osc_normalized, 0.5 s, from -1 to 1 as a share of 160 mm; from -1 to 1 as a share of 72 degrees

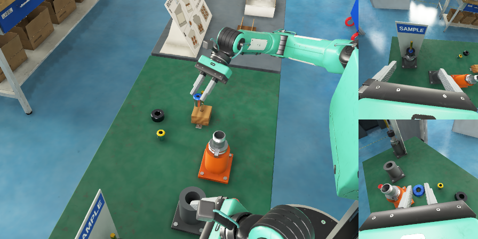R 555 -130 235, 37 70 -60, 88 -47 0, 31. L 486 390 362, 71 -18 -68, -21 -98 3, 110. Base. Camera 429 635 943, 17 -66 -73, -97 -23 -2

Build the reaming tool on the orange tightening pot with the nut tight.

[-0.430, 0.505, 0.102, 0.000, -0.003, 0.166, 0.77, 0.000, 0.002, -0.001, 0.000, 0.000, 0.000, -1.00, 0.000, 0.000, 0.000]
